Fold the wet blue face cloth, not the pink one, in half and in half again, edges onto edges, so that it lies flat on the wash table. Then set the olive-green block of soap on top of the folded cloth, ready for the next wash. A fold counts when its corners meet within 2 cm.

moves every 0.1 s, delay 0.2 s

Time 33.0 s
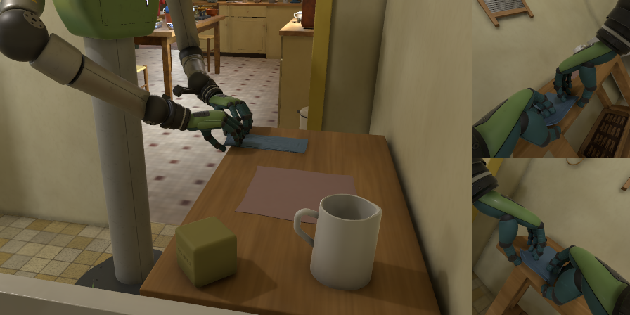C523 R497598513551584516585447507027t516526624i521566625m504571626r487566622l472568609e399522456 L501598529529584454439553559025t516473625i521434625m504432626r487434622l473433609e461565651

R500497500t500505500i500495500m500494500 L500497500t502480494i499509497m500506498r500504500l500504500
R501497500t500505500i500494500m500495500r500495500l500495500 L500497500t503469487i499516494m501509496r500504500l500504500
R501496500t500505500m500495500 L500496500t503472486i499516494
R501496500t500505500i500494500m500494500r500495500l500495500 L500498500t503477489m500507497l500502500
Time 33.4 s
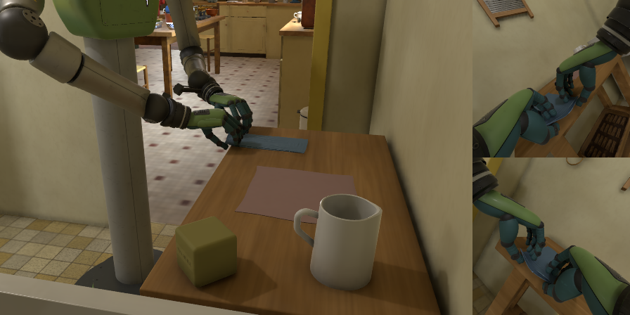C523 R497597513551584516585447507016t515532625i521561626m504564626r487560622l472563609e399522456 L501596529529584454439553559007t516460622i521439624m504438624r487439622l473438609e461565651

R500497500t500505500i500493500m500495500r500494500l500494500 L499499501i499516494m500508497r500502499
R500497500t500505500i500493499m500495500r500494500l500494500 L499499501i500517494l500502500
Rt500506500i500491498m500494500r500494499l501494500 Lt503480489m501510497r500503500
R501499499t500507500m500495500r500494499l501494500 L499500500t503479489i499518493l500502500
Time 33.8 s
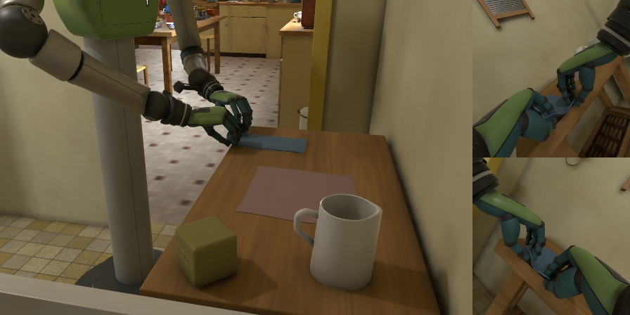C523 R497596513551584517585447507005t515537625i521555627m504557626r487554622l472556610e399521455 L501594529529584454439553559001t515454620i520439625m504438624r487441622l473440609e462565651

R504496499500501502500t500509499i499496499m500494500 L502496500501501502500
R507490498500502504500t500504499m500493499 L507492499502502505500i498518493m500510496r501502499
R511485498501502506500t500506497i499494498m500494498e519475496 L512487499503502507500m500510496l500501500
R514481497502503508500t502522492i499487495m500494496 L515483498503502509500t504478489r500502500
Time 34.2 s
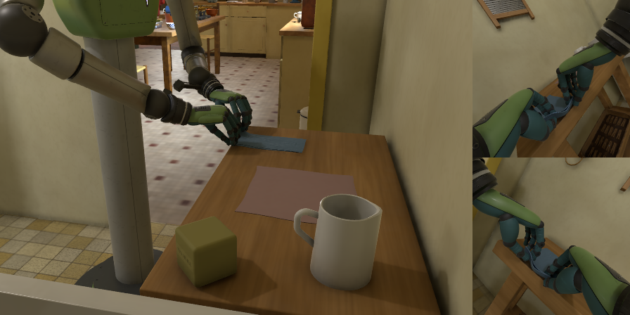C523 R498594512550585516586449506001t515538626i522554627m504553627r487547621l473549610e401518455 L502593529527585455439551560000t515454620i520440625m505439625r487444622l473442609e466564651

R518480495501503509500t504535486i498480492m500492495 L518480496503503510500t504478488i501519492m500509496l500501500
R519481494501503509500t505543479i497477489m501489493 L519481495504504510500l500501500
R521481493501504510500 L520483495504504510500t504478488i500520492m500510496e545482494
R520483493501504509500 L520484495503503510500l500501500e540482493
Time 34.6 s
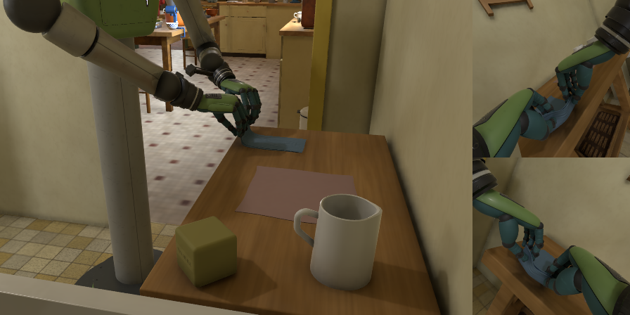C523 R505586511540590516591459501000t515539626i522552626m503553626r487547621l473549610e412504454 L508586527513590458435540565000t516454621i521440625m504440625r487446622l473443609e484559649

R513490496501502506500 L513491497502502506500r500501500
L504496499
L500500501500500501500t502477487
Li497520492
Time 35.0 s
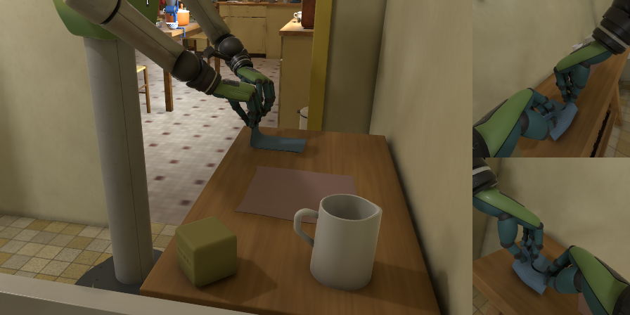C523 R511581509530594517595470497000t516540626i522553627m505553626r487547621l473549610e420493456 L514581525502592461434530569000t517454621i523440625m504442625r487446622l473444609e495554647

hold
Lm501509496
Ll500501500
Re492511497
Re484523494
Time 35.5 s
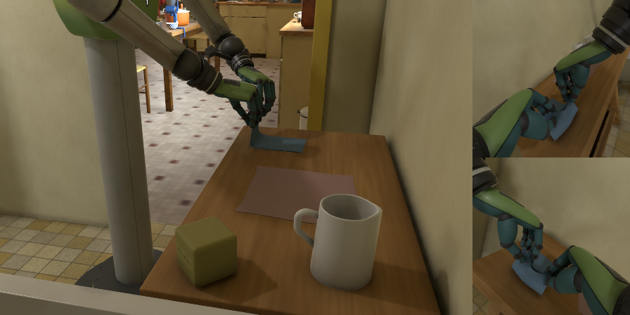C523 R511581509530594517595470497000t516540626i522553627m505553626r487547621l473549610e420493456 L514581526501592461433530568000t517454621i523440626m504442625r487447622l473445609e495554647

Re481528495
R500500500e481529497 Lt502476487i496521492
R500500500500500499500e481529499
R500500500e481530500 Lr500501500
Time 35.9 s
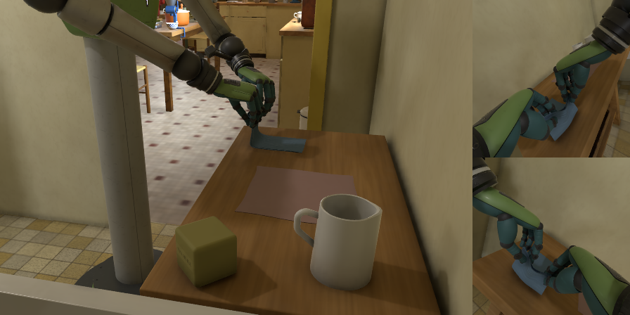C523 R511581509530594517595470497000t516540626i522553627m505553626r487547621l473549610e413503455 L514581526501592461433530568000t517454621i522440626m504442625r487447622l473445609e495554647

Re482530503 Lm500509496
Re483531505
Re483531507
R501500500e484531509
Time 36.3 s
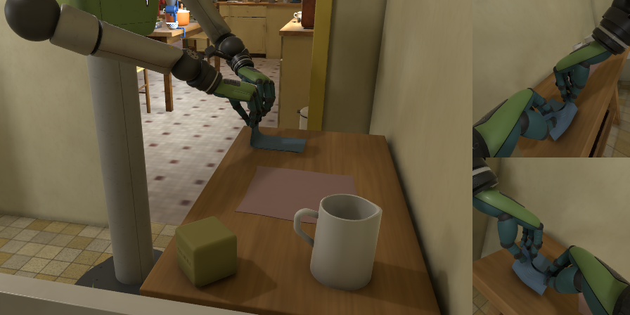C523 R511581509530594517595470497000t516540626i522553627m505553626r487547621l473549610e405516456 L514581526501592461433530568000t515454621i517440626m504442625r487448622l473445609e495554647

Re485532511
R501499500e487529513 L501499499
R508495497500502503500e502512508 L508496497501501504500
R517491495501503507500 L516492494503503508500
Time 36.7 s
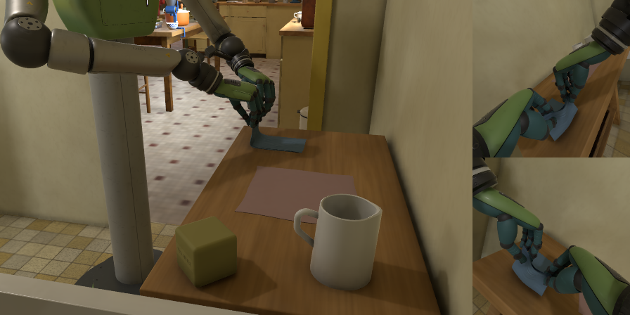C523 R511581509530594517595470497000t516540626i522553627m505553626r487547621l473549610e399529460 L514581526501592461433530568000t515454621i517440626m504442625r487448622l473445609e495554647

R523493493502504509500 L523493493504504510500
R525497492502504509500 L525496492504503510500
R525502492501503509500 L525501492503503510500
R525505492501504509500 L525505493503504510500
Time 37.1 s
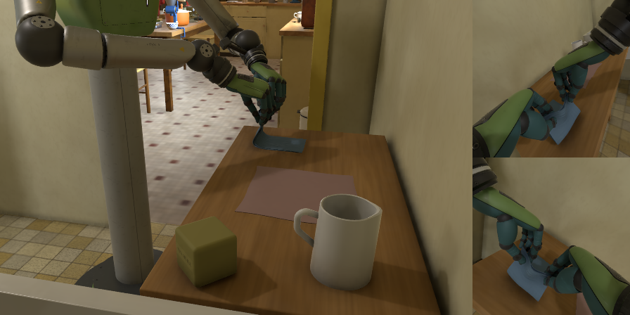C523 R519579506519596518598482491000t516540626i522553627m505553626r487547621l473549610e410524461 L523578522487593466433517573000t515454621i517440626m504442625r487448622l473445609e506548642

R524509492501504510500 L524508493503503511500
R523512492501504510500 L523511492503503511500
R521514492501504509500 L522513493504503510500
R519516494501504508500 L521514494504503510500
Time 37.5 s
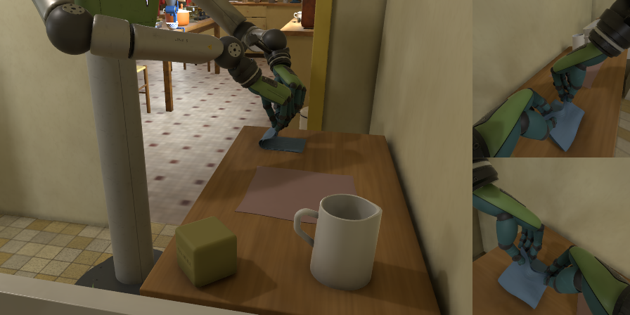C523 R529583503506598520599497486000t516540626i522553627m505553626r487547621l473549610e424520467 L533581519470591472436503577000t515454621i517440626m504442625r487448622l473445609e513543635

R517516495501503508500 L518515495503503509500
R514515496501503507500 L515515496502503508500
R510513497500503505500 L511514497502502506500
R506511497500502504500 L507511499502502505500
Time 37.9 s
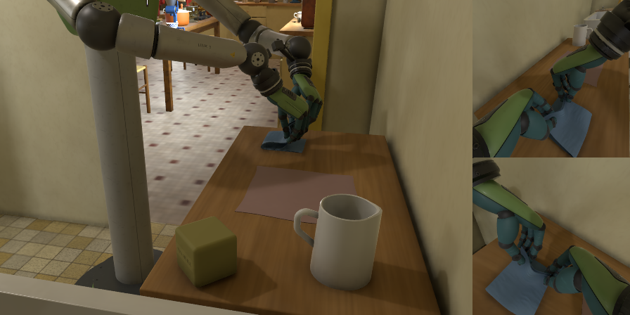C523 R536590501494597523598510481000t516540626i522553627m505554627r487547621l473549610e434520476 L541587517457587478440490579000t515454621i517439626m504442625r487448622l473445609e516541627

R504507498500501503500 L503506500t504476487m501509496
Rt504539480 L501503500
Rt503530486i497482492m500491495r500503501l499503500 Lt503483492i503518493m501506497r500498500l499499500
Rt501511495i498495497m500500497r500508501l499508500 Lt501499499i503508497m500501499r500494500l499495500
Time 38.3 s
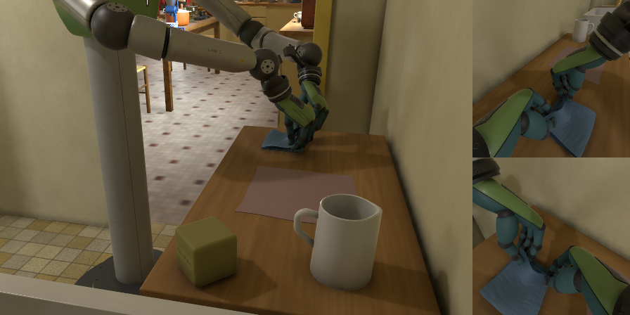C523 R538593500490597523597515480000t516540626i522553627m505554627r487547621l473549610e438521480 L542590516452586480442486580000t516454621i517439626m504443625r487448622l473445609e517541623

Rt499495498i497507499m500506498r500509500l500512500 Lt499511503i503501499m500497500r500492500l499492500
Rt499491499i495510499m500507499r500513501l500510500 Lt498513503i501500499m500496500r500493500l501493500
Rt500490500i497508499m500506500r500508500 Lt497513503
Rt500494501i498506500m500505501l500504500 Lt499506501l500498500
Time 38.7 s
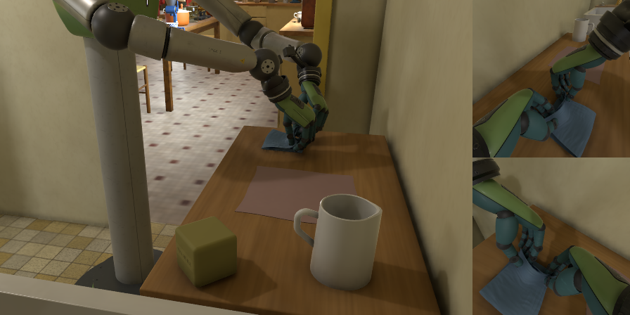C523 R538593500490597523597515479006t515537624i521558625m504558624r487557622l472560610e437521480 L542590516453586480442486580008t516463623i521440625m504440625r487440622l472438609e517541623

Rt500499500i500501500m500501500 Lt500501500
Rt500498500i501501500m500502500r500503500l500504500 Lt500501500i500497500m500498500r500498500l500497500
R501499500 L501499500t500502500m500497500r500497500l500497500
R502498500t500497500m500502500r500503500l500503500 L503498499m500498500
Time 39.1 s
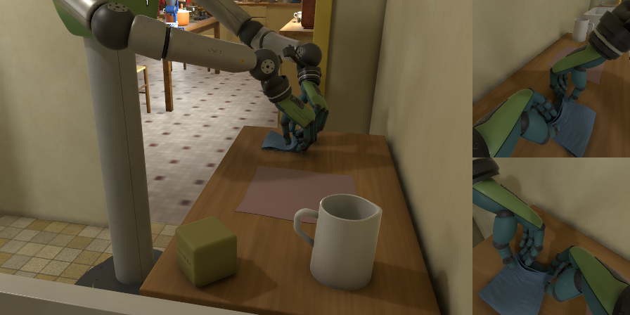C523 R538593500490597523597514479016t515532624i520563625m504562625r487562622l472564610e437521480 L542590516453586480442486580015t515468624i521439625m504438625r487438622l472436609e517541623

R503497500t500496500i500504500m500504500r500504500l500504500 L504498499t500504500i500496500m500496500r500495500l500496500
R504497499t500498500i500502500m500502500r500502500l500502500 L503497499t500502500i500498500m500498500r500498500l500498500
R505492497t500493500i500507500m500507500r500507500l500507500 L505492500t500507500i500493500m500493500r500493500l500493500
R505486496t500489500i500511500m500511500r500511500l500511500e504490498 L507486501t500511500i500489500m500489500r500490500l500489500
